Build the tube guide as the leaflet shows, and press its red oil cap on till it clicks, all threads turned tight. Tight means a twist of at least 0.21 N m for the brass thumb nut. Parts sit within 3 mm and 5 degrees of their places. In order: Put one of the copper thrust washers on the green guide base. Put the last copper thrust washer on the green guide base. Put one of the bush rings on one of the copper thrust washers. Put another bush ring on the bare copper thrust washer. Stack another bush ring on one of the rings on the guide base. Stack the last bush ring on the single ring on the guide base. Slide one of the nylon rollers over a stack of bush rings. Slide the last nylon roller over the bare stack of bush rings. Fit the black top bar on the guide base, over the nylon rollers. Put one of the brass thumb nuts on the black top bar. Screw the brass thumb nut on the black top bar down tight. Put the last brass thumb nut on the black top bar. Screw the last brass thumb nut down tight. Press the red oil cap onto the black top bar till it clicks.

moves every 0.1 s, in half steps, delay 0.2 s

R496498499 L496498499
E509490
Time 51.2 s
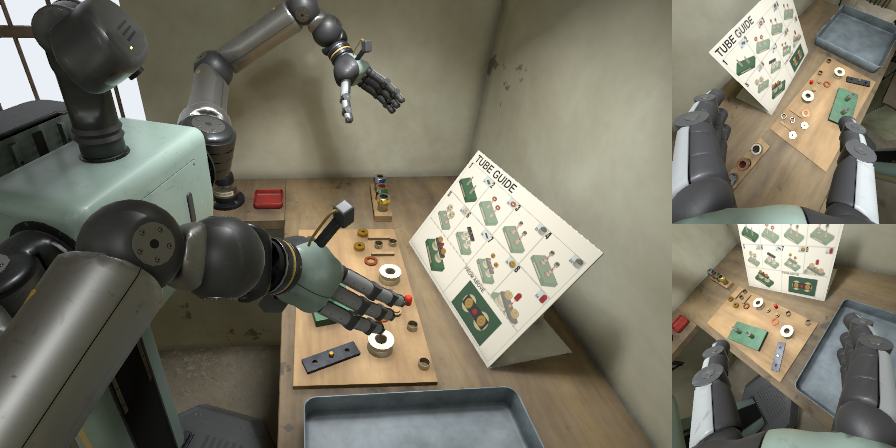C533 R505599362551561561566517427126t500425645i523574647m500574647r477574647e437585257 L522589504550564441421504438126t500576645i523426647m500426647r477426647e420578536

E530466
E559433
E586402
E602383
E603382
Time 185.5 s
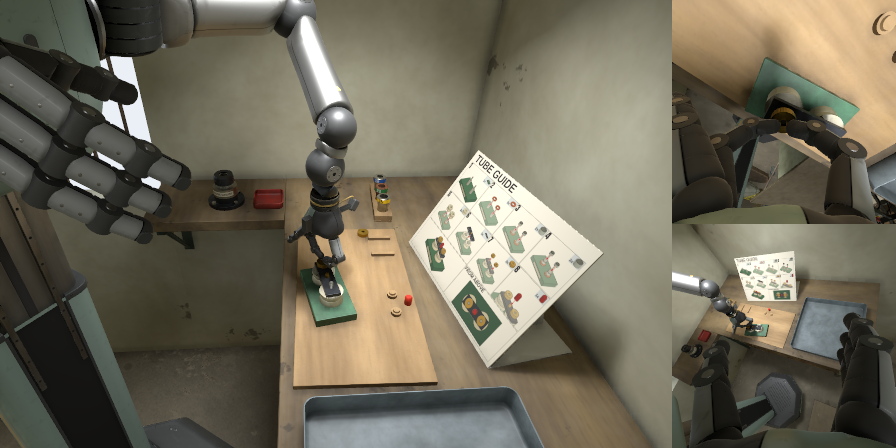C533 R463534324565561546546517413126t500425645i523574647m500574647r477574647e371520240 L496654439500600500545500411005t500511629i523399631m500488631r477399630e476536493

L497512501500610500500t500504503e510496492
L497512501500610500500
L497510501500604500500t500505503
L499498502500564500500
L499488502500516500500
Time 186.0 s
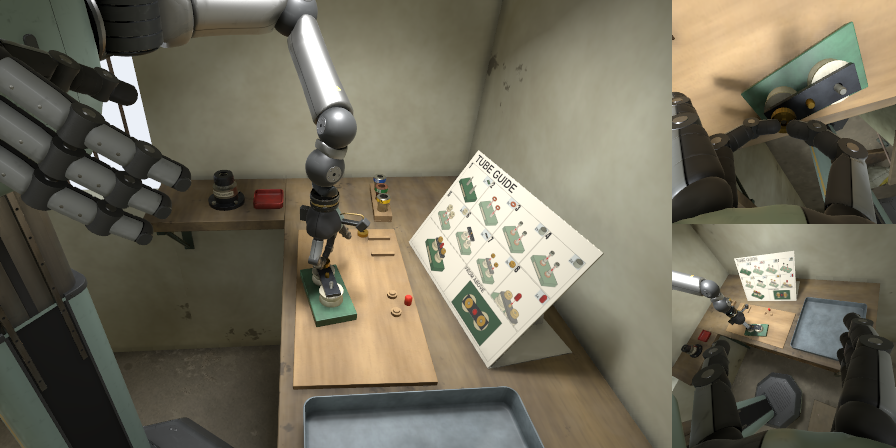C533 R463534324565561546546517413126t500425645i523574647m500574647r477574647e371520240 L496654439500600500450500414005t500512629i523399631m500489631r477399630e477536493

L499488502500458500500
L496492500500412500500t500499499m500500499
L494496499500392500500t500497498m500501498
L496498500500388500500m500501497
L497498501500388500500t500498498
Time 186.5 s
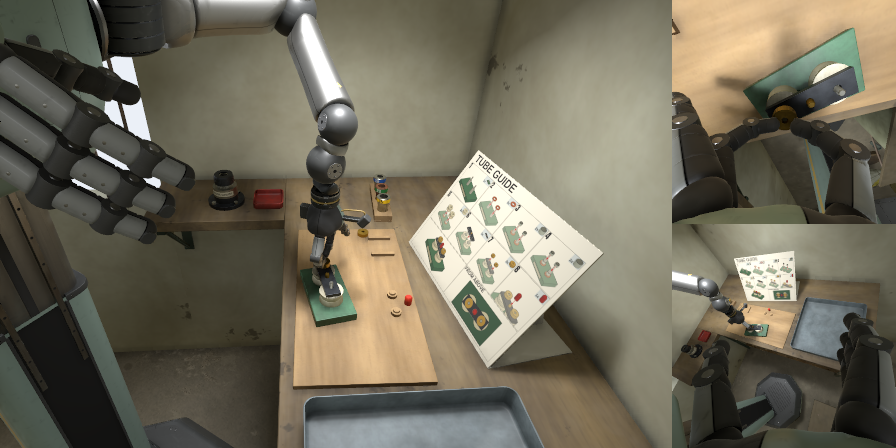C533 R463534324565561546546517413126t500425645i523574647m500574647r477574647e371520240 L496652439500600500492500400009t500515631i523399631m500488632r477399630e475536494

L498498499500388500500m500500499e505494498
L498500499500388500500
L499498497500388500500
L496500500500390500500
L496498500500390500500
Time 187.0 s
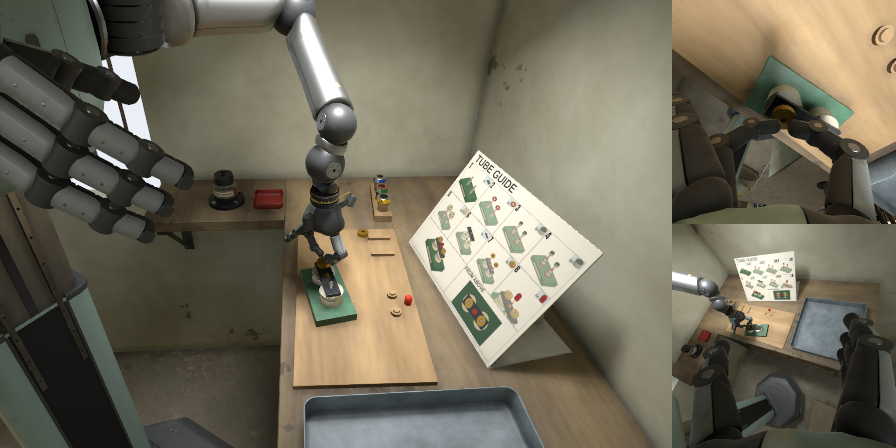C533 R463534324565561546546517413126t500425645i523574647m500574647r477574647e371520240 L496652439500600500583500444006t500513629i523399630m500489630r477399630e475535494

L498498499499388502500
L498498499499386502500
L498498499500386500500
L498500499502388501500
L498500499500388500500e507498494
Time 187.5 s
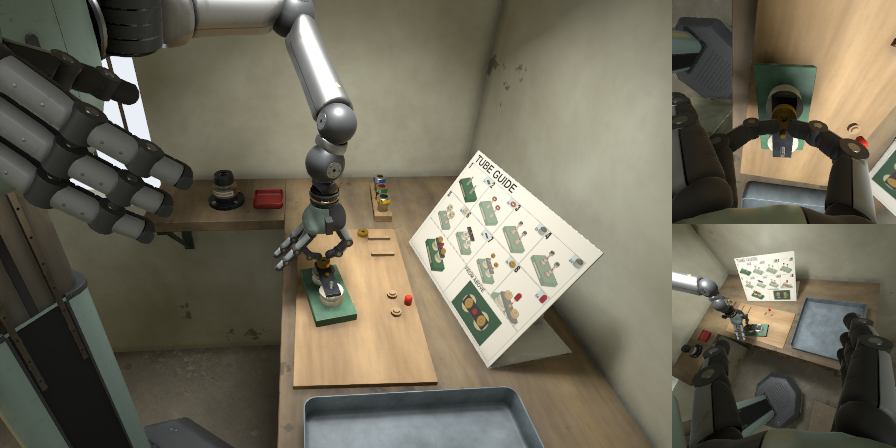C533 R463534324565561546546517413126t500425645i523574647m500574647r477574647e371520240 L496652439500600500590500544006t500513629i523399630m500489630r477399630e475536495

L498498499500388500500
L498496499500390500500
L498498499499388502500
L497500501499388502500
L499500502500388500500
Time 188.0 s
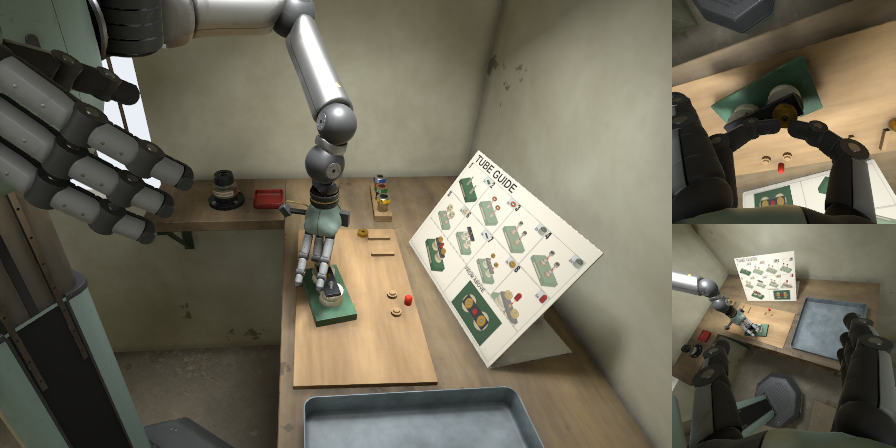C533 R463534324565561546546517413126t500425645i523574647m500574647r477574647e371520240 L496652438500600500506500600006t500513629i523399630m500489630r477399630e475536495

L499498502500388500500
L498498499500388500500
L498498499500388500500e506496496
L498498499500388500500
L498498499500388500500
